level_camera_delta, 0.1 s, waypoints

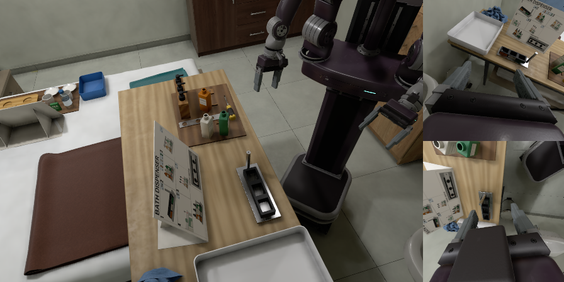R 168 727 889, -14 97 -22, 88 22 43, 76. L 495 738 619, -72 55 -43, -52 0 85, 94. Base. Camera 1062, -5 76 65, 100 7 0

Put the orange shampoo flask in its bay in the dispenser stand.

R374508535517470537500 L501500501 B500500500
